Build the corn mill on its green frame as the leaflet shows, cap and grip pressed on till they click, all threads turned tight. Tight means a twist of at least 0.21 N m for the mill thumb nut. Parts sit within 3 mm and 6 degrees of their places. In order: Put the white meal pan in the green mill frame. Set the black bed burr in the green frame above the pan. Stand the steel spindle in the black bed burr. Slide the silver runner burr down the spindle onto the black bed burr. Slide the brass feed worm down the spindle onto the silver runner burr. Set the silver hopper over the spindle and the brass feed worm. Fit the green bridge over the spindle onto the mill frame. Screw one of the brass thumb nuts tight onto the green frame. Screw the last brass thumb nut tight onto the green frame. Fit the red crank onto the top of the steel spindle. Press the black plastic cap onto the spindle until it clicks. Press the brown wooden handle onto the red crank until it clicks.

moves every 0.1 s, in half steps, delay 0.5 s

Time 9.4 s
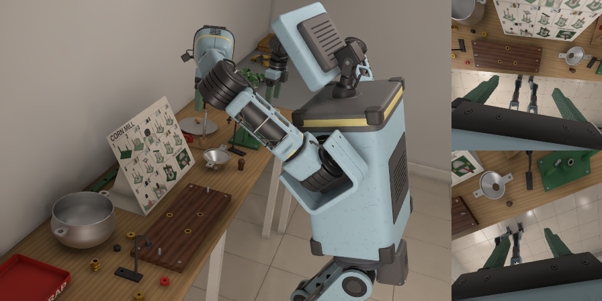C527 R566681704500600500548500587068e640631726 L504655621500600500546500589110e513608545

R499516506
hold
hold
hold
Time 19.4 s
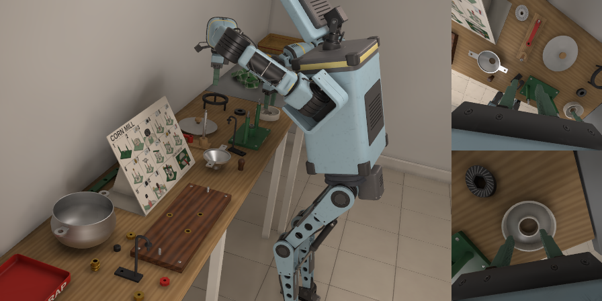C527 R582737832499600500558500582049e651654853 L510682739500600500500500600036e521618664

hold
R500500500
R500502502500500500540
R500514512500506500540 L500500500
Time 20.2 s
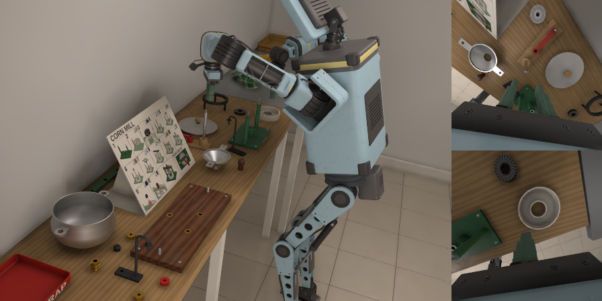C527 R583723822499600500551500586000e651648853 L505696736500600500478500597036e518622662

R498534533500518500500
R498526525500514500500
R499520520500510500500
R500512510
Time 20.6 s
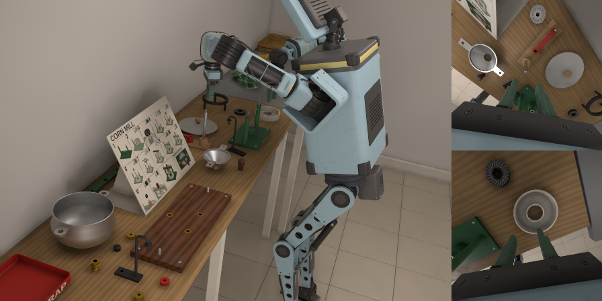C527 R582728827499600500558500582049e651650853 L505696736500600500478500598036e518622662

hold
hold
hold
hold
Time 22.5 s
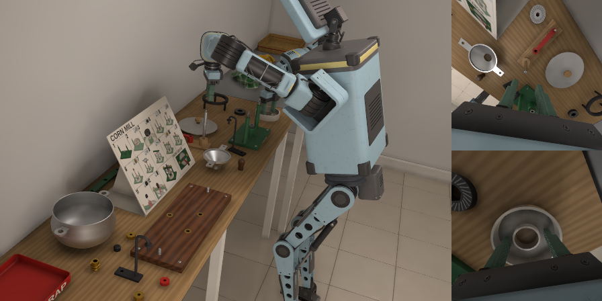C527 R582751835500600500570500572068e647658853 L506696736500600500478500598036e518622662

R500500500500500500460
R500500500500500500460
R500500500500500500460
R500500500500500500460
R500500500500500500490
R500500500500500500490
R500496500500500500490 L498508498500498500500
R500486500 L495522495500496500500
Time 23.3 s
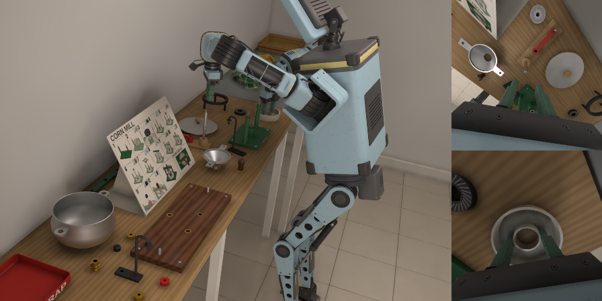C527 R582751835500600500570500572053e647658853 L505696736500600500478500598036e518622662

R500476500 L493532493
R500468500 L493530495500498500500
R497456496 L495520497500498500500
R496444489500498500500 L498508498
R492430477500494500500e504472499
R488416466500490500500e496464499
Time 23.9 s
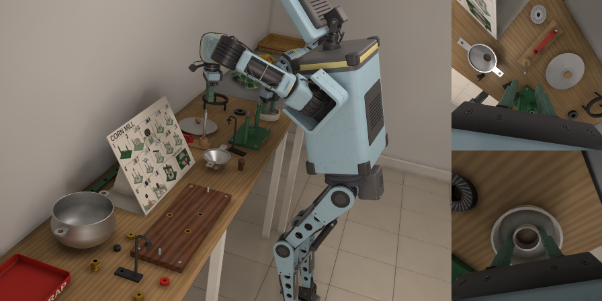C527 R582750835500600500570500572052e647658853 L505698735500600500477500597036e518623662

R482406456500486500500e489462498
R484408452500482498500e481462495
R481404450500480498500
R481406448500478500500
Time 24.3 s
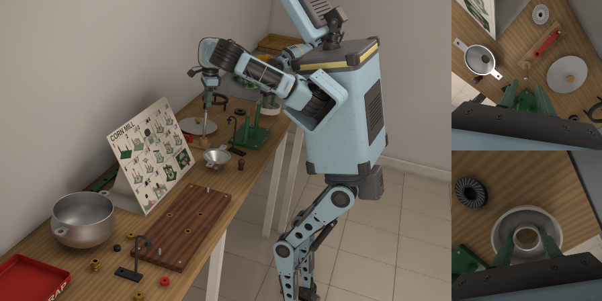C527 R582741834500600500569500572052e650655853 L504703735500600500475500597036e517626662

R481410448500478500500
R478410443500478500500
R474422433500478498500e452452482
R471438424500476498500e437456474
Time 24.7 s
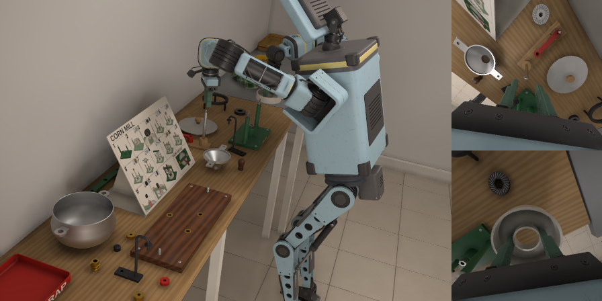C527 R578721826500600500562500579052e648647853 L504702735500600500475500597036e517626662

R467454412500476500500e428464470
R463474405500476500500e421470465
R463488401498478500500e415474456
R460500399498478500500e415482452
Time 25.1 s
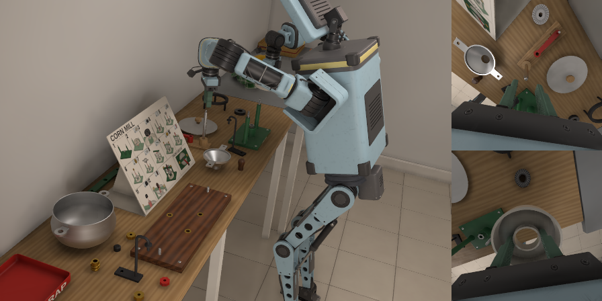C527 R574703816500600500550500587052e641639850 L504703735500600500475500597036e517626662

R463518405500478500500
R467546416500480500500
R475570437500482502500
R485592462498484502500e454542478
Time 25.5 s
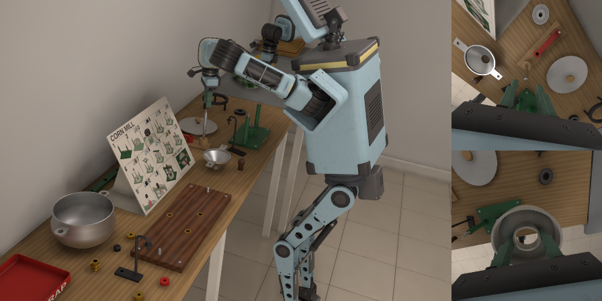C527 R568691798500600500534499594052e626630844 L504703735500600500475500597036e517626662

R493602483498488500500e468550489
R497598496e479550497
R500588502
R500572502
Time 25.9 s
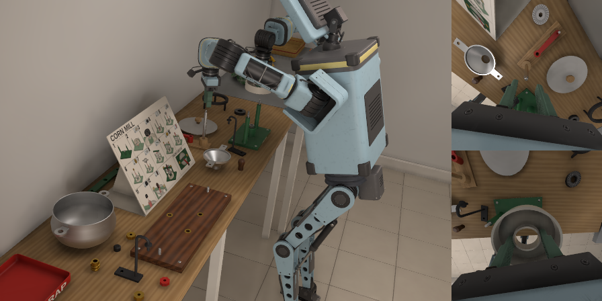C527 R559695775501600500516499599052e607629833 L504702734500600500475500597036e517626662

R500558500
R500544500
R500528500
hold
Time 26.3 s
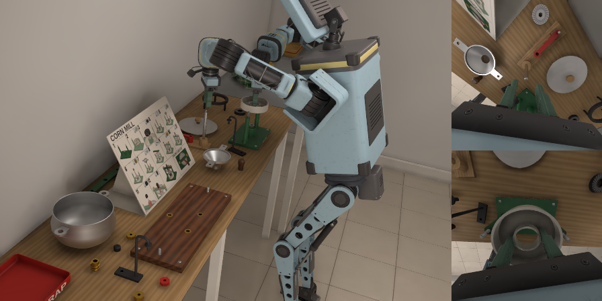C527 R556716770501600500507500600052e599639830 L504703735500600500475500597036e517626662

hold
hold
hold
hold
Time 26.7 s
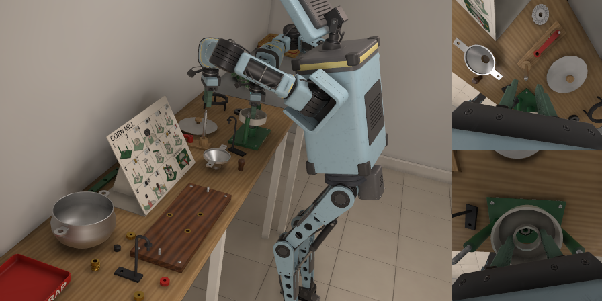C527 R556729770500600500507500600052e597647829 L504702735500600500475500597036e517625662

hold
R500500500
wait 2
R500502500
R500506500
R500510498
R500512498
R502512498
R502510498
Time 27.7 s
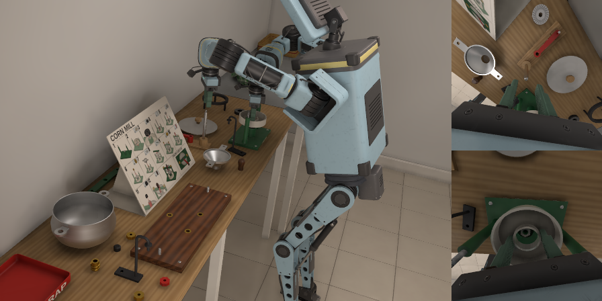C527 R556731770500600500507500600052e597648829 L504702735500600500475500597036e517626662

R500510498
R498510498e498500498
R500510498e498500498
R500508500e498500498
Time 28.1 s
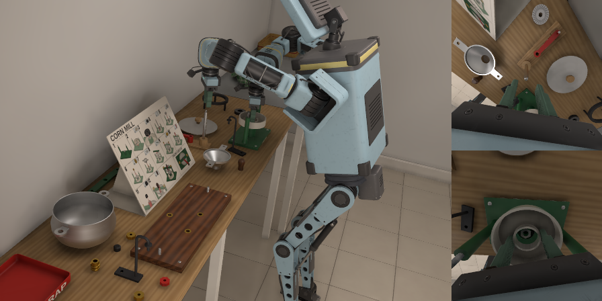C527 R556733769500600500507500600052e596649829 L504703735500600500475500597036e517626662

R500506500
R498504500
R500504500
R500506500
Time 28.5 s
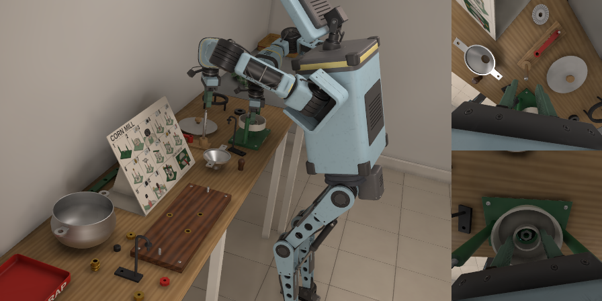C527 R556735769500600500507500600052e596651829 L504702735500600500475500597036e517625662

R500506500
R500508500
R500510500
R500512500
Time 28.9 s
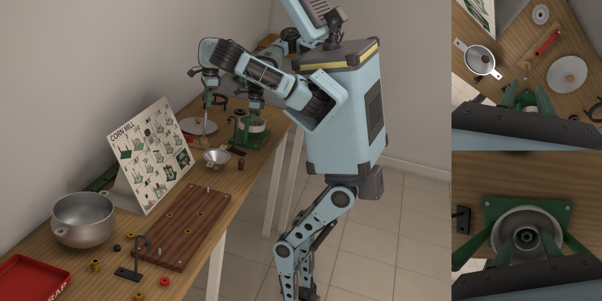C527 R556737769500600500507500600052e595651828 L504702735500600500475500597036e517626662

R500512500
R500510500
R500510500
R500510500
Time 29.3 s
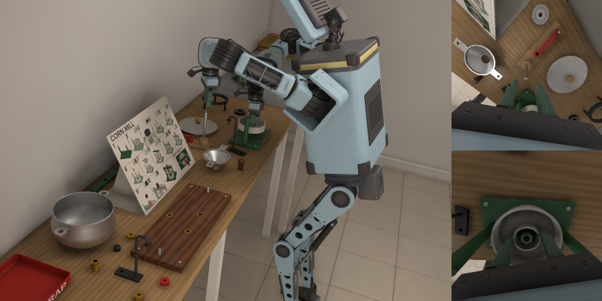C527 R556738769500600500507500600052e595652828 L504702735500600500475500597036e517626662

R500512500
R500512500
R500510500
R500510500
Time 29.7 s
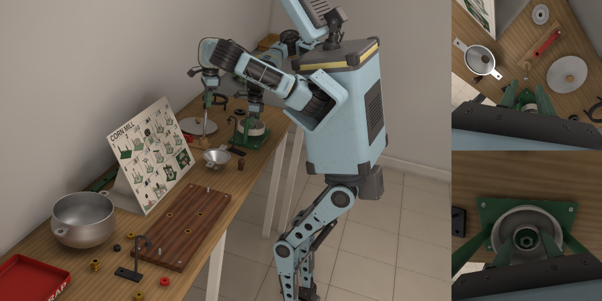C527 R556741769500600500507500600052e594654828 L504702735500600500475500597036e517626662

R500510500
R500510500
R500510500
R500510500
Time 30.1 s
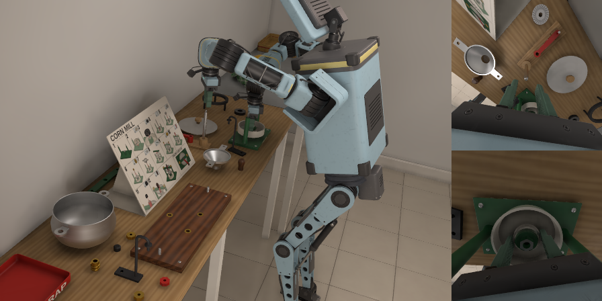C527 R556744769500600500507500600052e594656828 L504703735500600500475500597036e517626662

R500508500
R500506500
R500508500500500502500
hold
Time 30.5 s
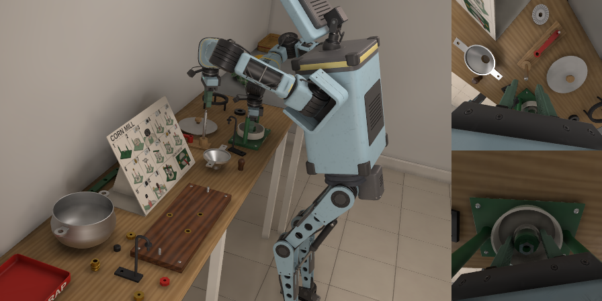C527 R556746769500600500507500600052e594657827 L504702735500600500475500597036e517626662

R500500500500500500500
hold
hold
hold
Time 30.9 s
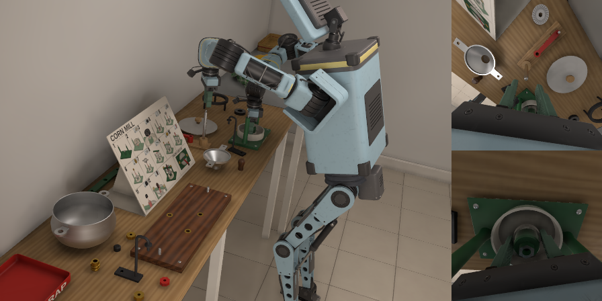C527 R556747769500600500507500600052e594658827 L504702735500600500475500597036e517626662

hold
hold
R500500500500500500524
hold
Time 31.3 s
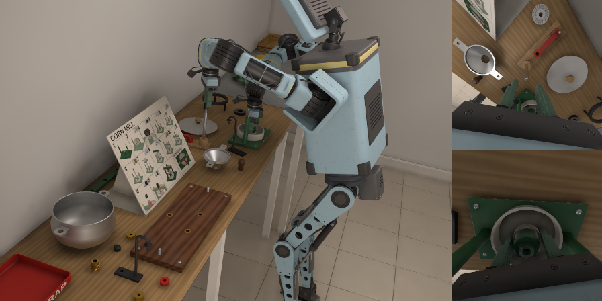C527 R556747769500600500507500600052e594658827 L504703735500600500475500597036e517626662

hold
hold
R500494500
R500484500
R500470500
